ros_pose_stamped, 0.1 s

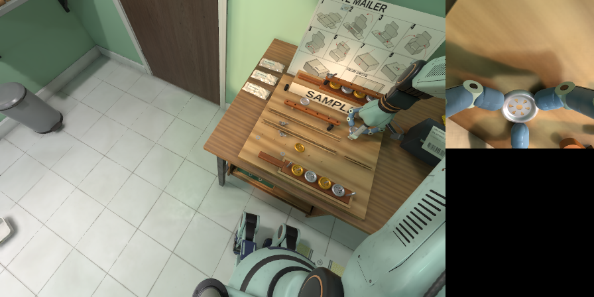R 501 -142 26, 0 0 -100, -6 100 0, 34, tips 0 -25 132, 21 12 133, -21 13 133. Base. Camera 36 228 615, 39 12 -91, 29 -96 0
pose: {position: {x: 0.5009, y: -0.1418, z: 0.0261}, orientation: {x: 0.028, y: -1.000, z: 0.000, w: 0.002}}
gripper: {position: 0.0335}
thumb: {thumb_x: 0.0000, thumb_y: -0.0252, thumb_z: 0.1322}
index: {index_x: 0.0210, index_y: 0.0120, index_z: 0.1331}
middle: {middle_x: -0.0215, middle_y: 0.0126, middle_z: 0.1329}
base: {forward: 0.0000, left: 0.0000, turn_left: 0.000}

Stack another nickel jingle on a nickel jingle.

pose: {position: {x: 0.4999, y: -0.1421, z: 0.0261}, orientation: {x: 0.028, y: -1.000, z: 0.000, w: 0.002}}
gripper: {position: 0.0177}
thumb: {thumb_x: 0.0000, thumb_y: -0.0232, thumb_z: 0.1312}
index: {index_x: 0.0170, index_y: 0.0100, index_z: 0.1301}
middle: {middle_x: -0.0175, middle_y: 0.0106, middle_z: 0.1299}
